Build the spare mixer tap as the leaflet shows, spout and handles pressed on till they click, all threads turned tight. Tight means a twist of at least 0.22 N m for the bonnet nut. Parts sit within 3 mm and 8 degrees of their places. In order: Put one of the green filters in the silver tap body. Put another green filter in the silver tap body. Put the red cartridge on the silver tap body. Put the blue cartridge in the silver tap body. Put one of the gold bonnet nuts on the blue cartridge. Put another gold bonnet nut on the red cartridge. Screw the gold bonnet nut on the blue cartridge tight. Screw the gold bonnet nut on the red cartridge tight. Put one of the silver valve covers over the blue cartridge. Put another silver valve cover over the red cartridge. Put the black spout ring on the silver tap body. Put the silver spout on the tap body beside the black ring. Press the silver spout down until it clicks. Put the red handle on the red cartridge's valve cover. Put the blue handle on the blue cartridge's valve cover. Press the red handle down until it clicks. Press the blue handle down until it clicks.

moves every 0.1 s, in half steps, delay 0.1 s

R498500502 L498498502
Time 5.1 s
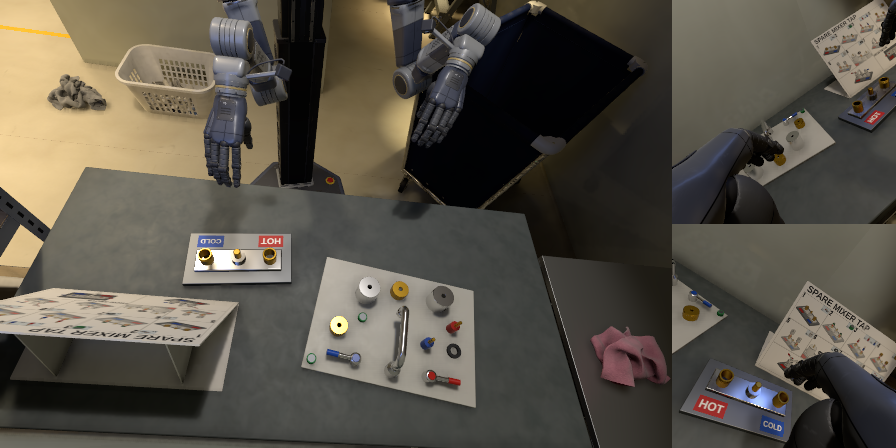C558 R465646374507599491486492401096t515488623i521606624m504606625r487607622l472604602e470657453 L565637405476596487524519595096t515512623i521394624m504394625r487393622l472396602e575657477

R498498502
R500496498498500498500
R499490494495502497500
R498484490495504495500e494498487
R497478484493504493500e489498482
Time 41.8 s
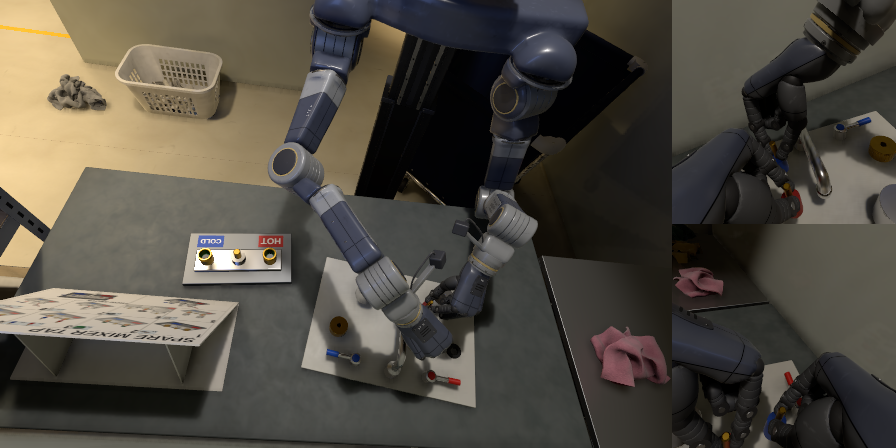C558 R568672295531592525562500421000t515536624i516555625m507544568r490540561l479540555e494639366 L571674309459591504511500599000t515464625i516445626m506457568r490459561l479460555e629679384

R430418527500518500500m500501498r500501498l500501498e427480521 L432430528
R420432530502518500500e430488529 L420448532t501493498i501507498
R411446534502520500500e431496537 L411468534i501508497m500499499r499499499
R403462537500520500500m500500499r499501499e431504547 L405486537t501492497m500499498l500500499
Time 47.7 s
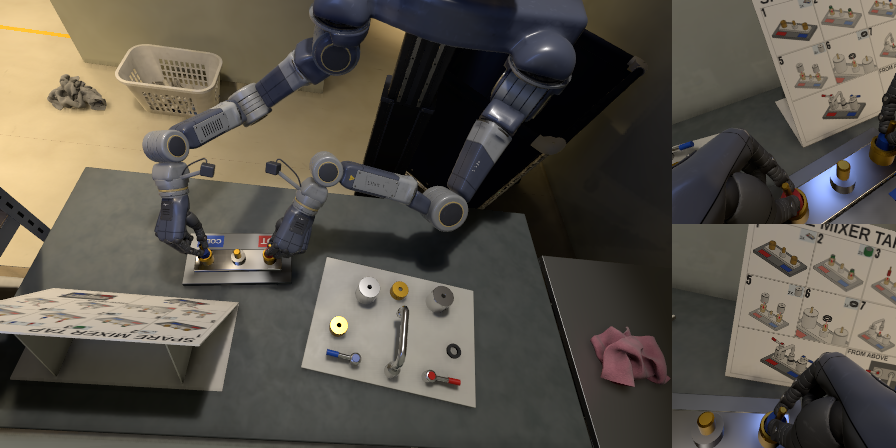C558 R442684339538592486471497404000t516536624i516554625m507545563r490543556l478542552e460663438 L481684341457590500510505599000t515464625i516446626m506455563r490458557l478459552e582661363

hold
R501522504
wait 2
R501524506 L503526506
R499528506 L505530505
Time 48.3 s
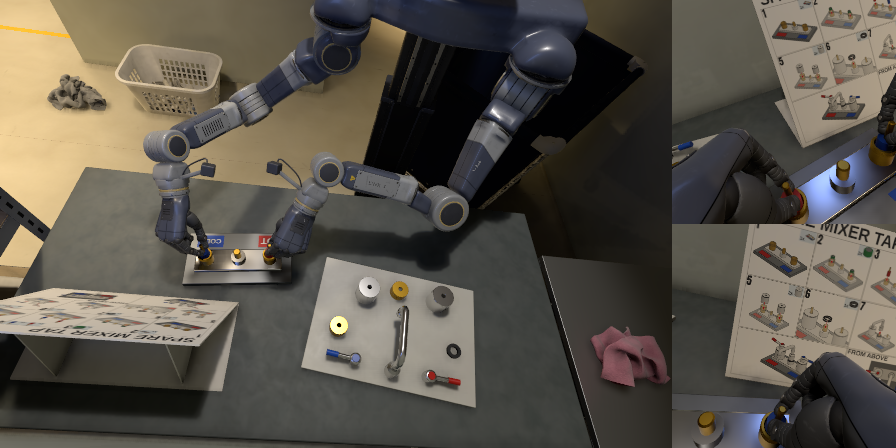C558 R442684339538592485471497404000t516536624i516554625m507546563r490543556l478542551e460663438 L482684341456590500510505599000t515464625i516446626m506456563r490457556l478459551e582661363

R499530506 L505532507
R499532508 L505534507
R499534508 L505536507
hold
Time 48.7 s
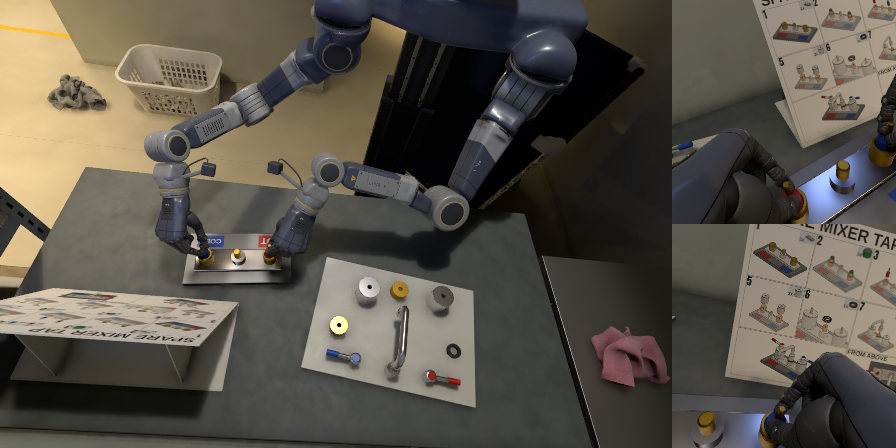C558 R442684339537591485471496404000t516536624i517554625m507546563r490543556l478542551e460663438 L482684341456590500511506599000t516464625i516446626m506456563r490457556l478459551e583661363

hold
R501514504t500507498i501494498e494496503 L503516504t500492498i501508498
R502498500t500501500i500499500e488490500 L500498502t500499500i500501500
R502494500t500498500i500501500 L500494502t500502500i500499500
R502488502t500497500i500503500 L503488504t500503500i500497500
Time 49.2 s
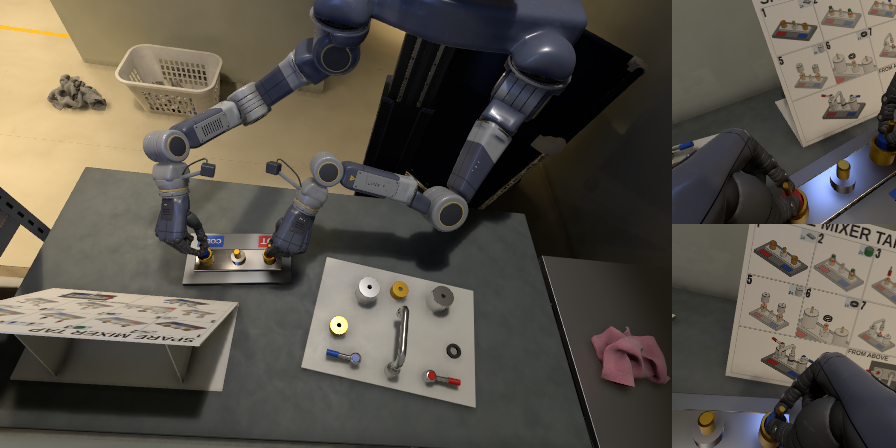C558 R442684339538592487472498404000t516536624i517555625m507546563r490543556l478542551e459662439 L481684341458591501510504599000t515464625i516445626m506456563r490457556l478459551e582661363

R505472503t500497500i500504500 L505470503t501504499i500496499
R508454501t500494500i499507500m500500502r500499501l500499501 L509454503t500506500i499493499m500500502r500501501l500501501e494480487
R521446492500502498500t500487500i499515501m500501504r500498504 L522448498498494502500t500513500i499485499m500502504r500500503l501501504e499484484
R539450479499504496500t499480500i499522501m500499505r500499504l500499503 L537452489496486503500t500519500i499479500m500501507r500502506l500501503
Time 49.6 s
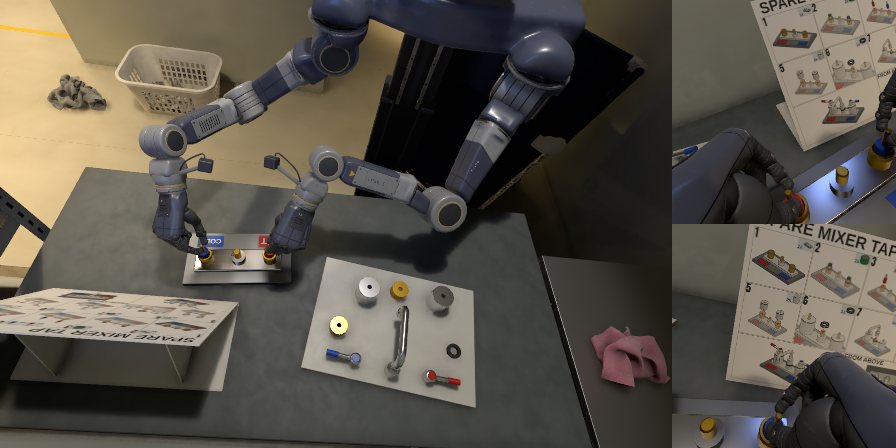C558 R442679339538592487471498404005t516532625i516559625m507545563r490543557l478542552e457660438 L482678342458591501510504599005t516468624i516442625m506456563r490457556l478459551e581659362

R561468465497506494500t499482500i499520501m500498507r500497504l501497504 L554470484497476505500t499519500i499480500m500500504r500501503l501501506
R577484456497508492500m500498507r500499506l501498505e508506474 L568486482497470507500t500512500m500500506r501503504
R585492452496508491500l501499504e509510472 L572494481495466507500m500500505r500502504l501501504
R585494452496508491500e511512470 L572496481495464507500
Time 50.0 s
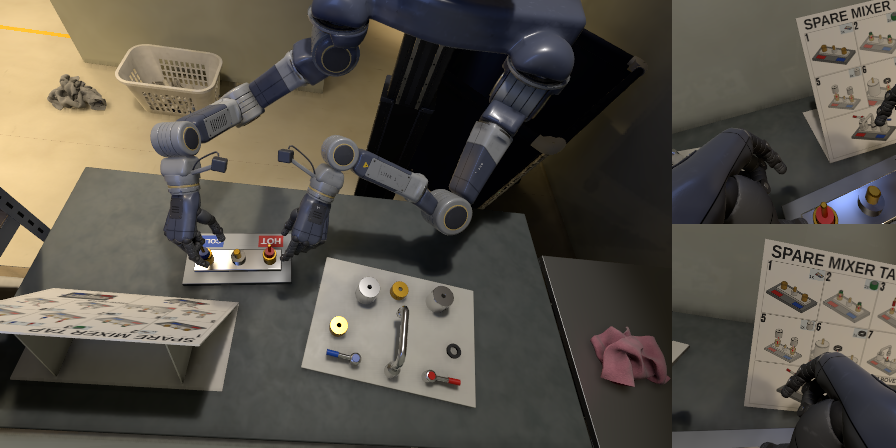C558 R454671331541590484467498406035t515512625i515581626m507544571r490540562l478539556e456660434 L492671338455589492494506600035t515488625i515419625m506457570r490459561l478460557e585660361

R578496458496508491500r500500502l501500502e512512467 L570498482495464505500r500500502
R568496461496506491500m500500501r500500501e511508470 L568498482495466505500r500499501l500500501
R552496473497504494500 L562498485495470505500r500499501
R534496484497504496500 L556498486497474505500r500499501
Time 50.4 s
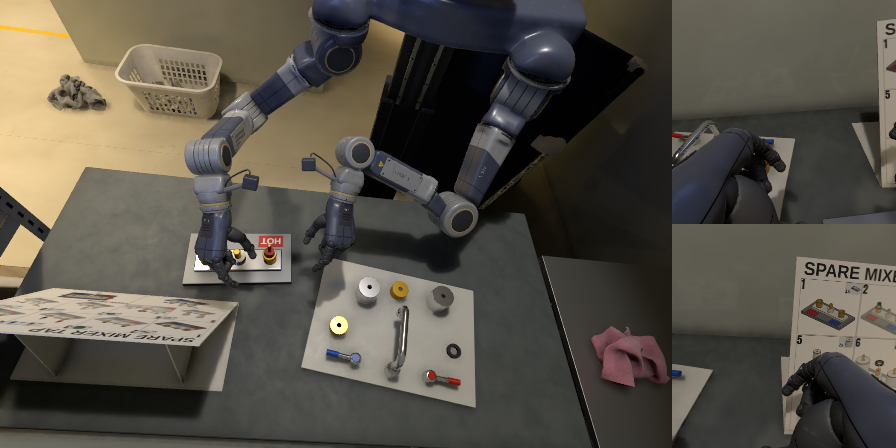C558 R471670321547586480462499408038t515510625i515583626m507544574r490540566l479539559e458662427 L508670333455586477467509594037t515489625i515418625m506457574r490460565l479461559e591665363

R517498493 L541498491497480505500
L523498494498488502500
L512498498500494500500
hold
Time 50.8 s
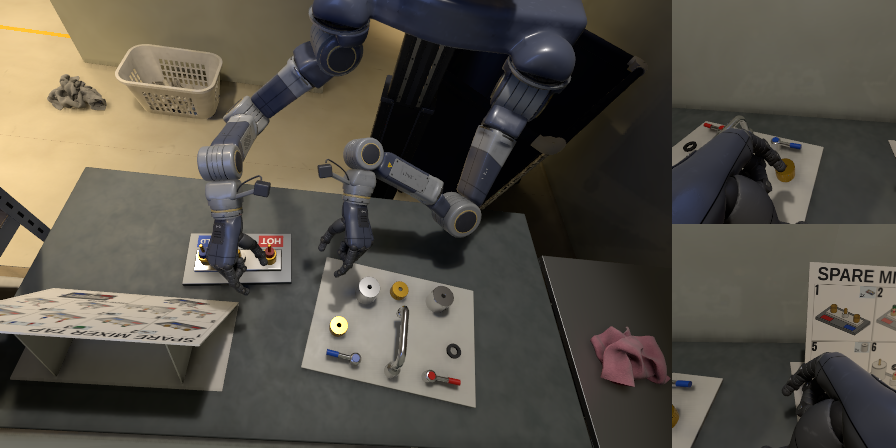C558 R476670318548585478460498408038t515510625i515583626m507544574r490540566l479539559e459662425 L516670330457584468453509588037t516489625i515418625m506457574r490460566l478461560e594667364

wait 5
R502500502
hold
hold
hold
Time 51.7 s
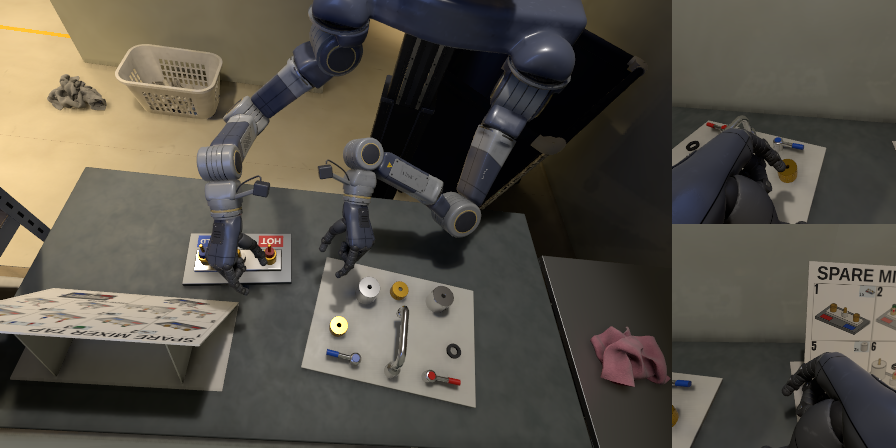C558 R475670319548585478460498408038t515510625i515583626m507544574r490540566l479539559e459662425 L517670329457584468452509587037t516489625i515418625m506457574r490460566l478461560e594667364

Li500498500m500500501
Lt499505500i502493501m499499512
Lt499513500i505486501m498487534
Lt500520499i507483500m499456548
Lt500518498i506484498m501442538
Li505490498m502451518
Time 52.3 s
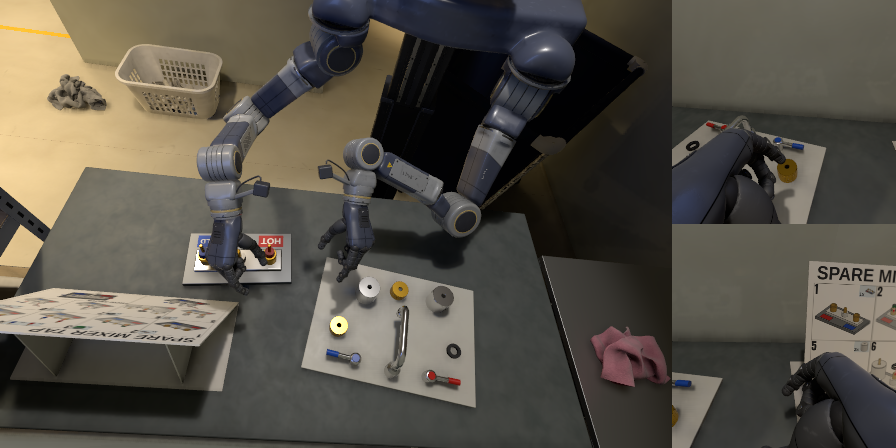C558 R475670319548585478460498408038t515510625i515583626m507544574r490540566l479539559e459662425 L517670329457584468452509587062t515501625i519404626m505445608r490460566l478461560e594667364

Lm502472502
hold
Lt500501500
Lm500499500
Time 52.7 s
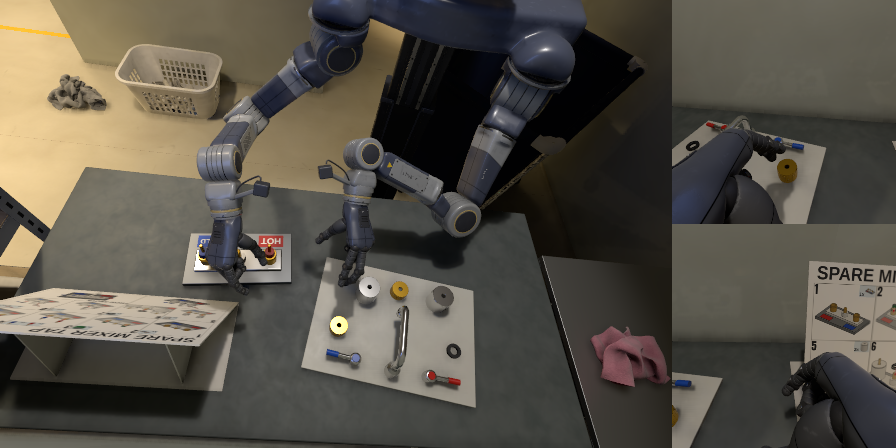C558 R475670319548585478460498408038t515510625i515583626m507544574r490540566l479539559e459662425 L517670329457584468452509587096t515512623i524395625m507395625r490460566l478461560e594667364

hold
Rt500498500i501504500m499500505
Rt500490501i504512501m498506525
Rt500483499i506519499m498525543
Rt500481498i506518498m497557544
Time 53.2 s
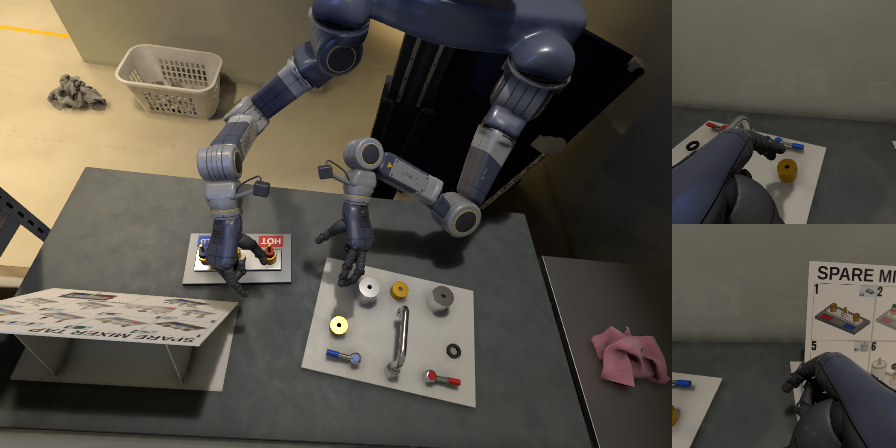C558 R475670319548585478460498408048t515505625i517591627m507545589r490540566l479539559e459662425 L517670329457584468452509587096t515512623i524395625m507394625r490460566l478461560e594667364

Rt500486498i505512498m499550528
Rm503540508
hold
Ri501501500m502508499
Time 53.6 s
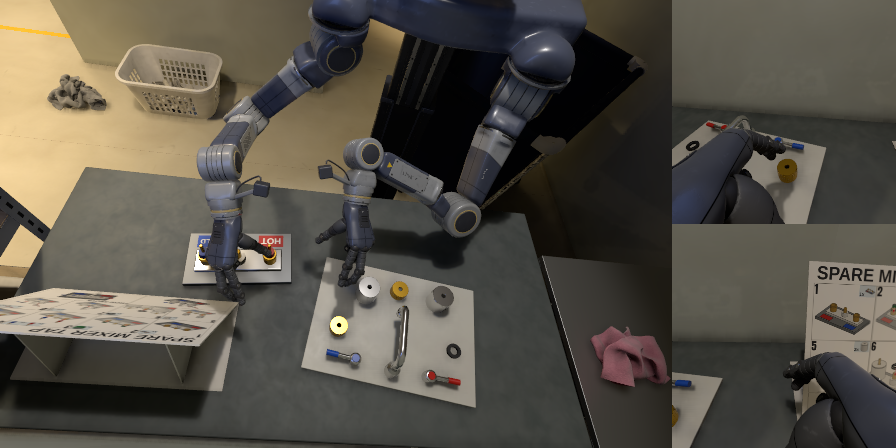C558 R475670319548585478460498408096t515488623i523605625m505601626r490540566l479539559e459662425 L517670329457584468452509587096t515512623i524395625m507394625r490460566l478461560e594667364

hold
hold
B496495500
B487484500
